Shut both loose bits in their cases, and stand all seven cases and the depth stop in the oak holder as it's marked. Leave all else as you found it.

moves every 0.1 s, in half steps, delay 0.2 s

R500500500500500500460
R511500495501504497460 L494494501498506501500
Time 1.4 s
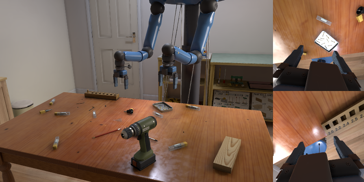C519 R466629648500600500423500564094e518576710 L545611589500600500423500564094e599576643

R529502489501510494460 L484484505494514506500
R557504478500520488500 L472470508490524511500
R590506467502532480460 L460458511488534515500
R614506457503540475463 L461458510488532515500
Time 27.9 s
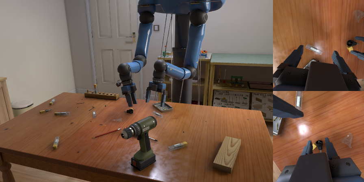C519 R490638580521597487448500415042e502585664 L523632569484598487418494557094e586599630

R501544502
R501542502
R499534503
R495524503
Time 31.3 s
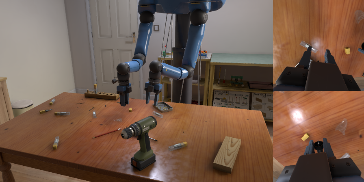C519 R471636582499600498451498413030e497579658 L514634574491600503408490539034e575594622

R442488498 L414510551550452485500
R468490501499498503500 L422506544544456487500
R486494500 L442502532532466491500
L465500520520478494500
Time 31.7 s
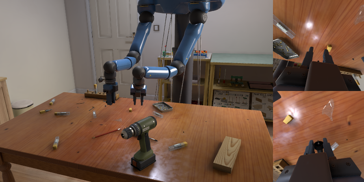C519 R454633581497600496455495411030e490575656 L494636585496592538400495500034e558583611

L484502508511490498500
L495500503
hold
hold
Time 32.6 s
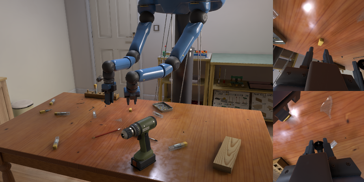C519 R453633581496600496455495411030e490574656 L487637589493586550401500486034e554579608

L497508502500504500500
L493518504500510500500
R501500502 L490530506500514500500
L488538507498516501500
L492538505498512501500
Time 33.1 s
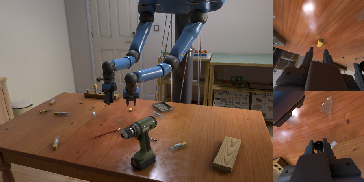C519 R453633582496600496455495411030e490574656 L486641589496586550400500492034e551576607

L497536502
L500532500
L502526499
hold
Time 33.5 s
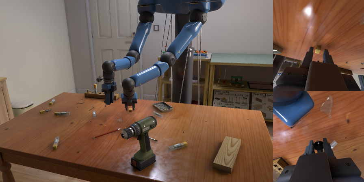C519 R453633582496600496455495411030e490575656 L485649590499587550400500498034e546570605

L500504500
R500498500 L500500500
L500498500500500500466
hold
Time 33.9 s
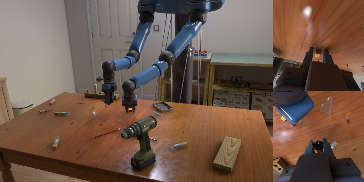C519 R453633582496600496455495411030e490575656 L485651590499587550400500497034e545569604

hold
hold
hold
hold
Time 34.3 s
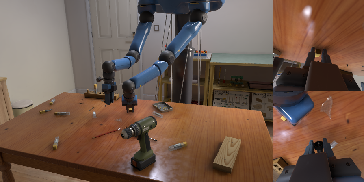C519 R453633581496600496455495411030e490574656 L485651590499587550400500497017e545569604

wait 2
R504500507502508499500
R507500512505520497500
R512498519510538494500
R516496525514554489500
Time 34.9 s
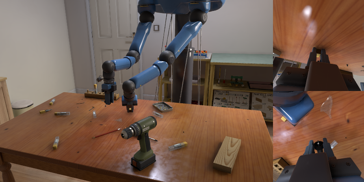C519 R453634582497600497451496413030e490575656 L485651590499587550400500497016e545569604

R513496528515562483500
R509494525513564480500
R504490521511564476500
R500490519510564475500 L500498500
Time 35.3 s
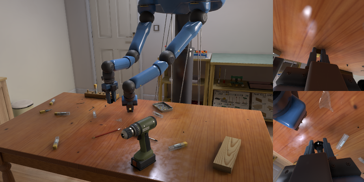C519 R456633588507599507420510440030e488572655 L485651590499587550400500497016e545569604

R497490514508564471500 L500484500
R496488512504562469500 L501466502
R494488509501562468500 L499450503502496499500
R492486505498562466500 L494440506503486498500
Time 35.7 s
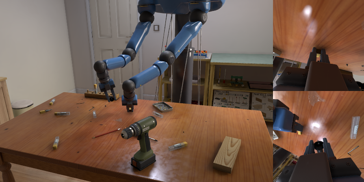C519 R456631591531595504406531485030e480570656 L484648590498587550400500497016e547572606

R490486504493562467500 L480442510504468495500
R488486503489560467500 L469450515507448493500
R483484503483560468500 L461454517512434493500
R479480501479560471500 L458458517514428492500
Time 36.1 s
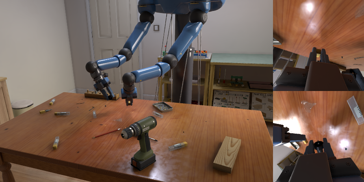C519 R454628592551584482420554526030e475574665 L481636591492586551402502480016e551577609

R475480502477560472500 L456458516511426491500
R469480500475560475500 L456458516511424491500
R462480503473560479500 L457458515514424492500
R457478506469560481500 L458458512514426492500
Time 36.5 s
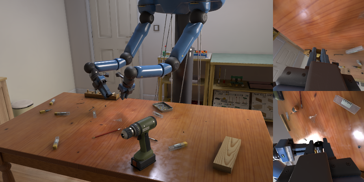C519 R448624592552567446452575546030e479585679 L472627594470583547427512432016e556582613

R451476509467560485500 L461462510511432491500
R446476512468562490500 L466468510509438492500
R444476516469558496500 L478476507506454494500
R450478517473550498500 L486484504505472497500
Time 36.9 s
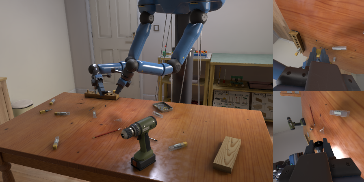C519 R438619594526545414484589542030e489594693 L463618597453582533473523406016e558586619

R476484515479538501500
R503490508487526501500
R520496502494512501500 L500500500500500500500
R525500498
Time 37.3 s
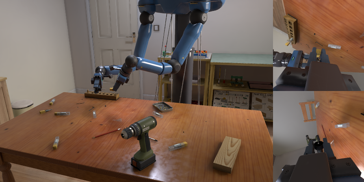C519 R431615597495528404498596528030e500598700 L460615598449582527491526404016e558586620

R518500498
R507500500500500500500
hold
hold
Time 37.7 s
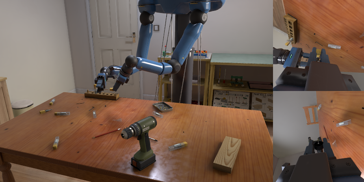C519 R434615597492526404498596526030e503599702 L460615598449582527491526404016e558586620

hold
hold
R499498498
hold
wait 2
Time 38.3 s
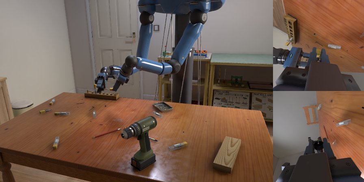C519 R434615597492526404498596526030e503599702 L460615598449582527491526404016e558586620

R506504501499494491500
R510508501498486482500
R512510497498484478500
R515510493498486478500
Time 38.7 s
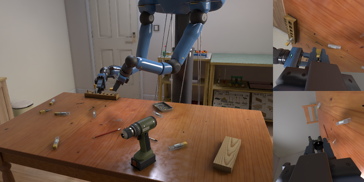C519 R435616597499526403503597526030e501599701 L460615598449582527491526404016e558586620

R518506496499490484500
R518500498499496491500
R513500499
R506502499
